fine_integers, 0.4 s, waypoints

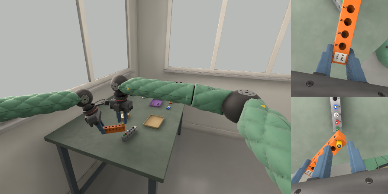R 750 258 143, 0 0 -100, -21 -98 0, 28. L 710 354 98, 14 -31 -94, -92 -39 0, 23. Camera 155 23 541, 91 16 -38, 18 -98 0
74999,25752,14256,-31227,3289,-27,2808,71019,35449,9788,24377,-16076,4347,2335

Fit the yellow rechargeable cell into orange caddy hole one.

70960,21684,18705,-31228,3294,-43,2807,71258,35187,9840,24441,-15968,4368,0
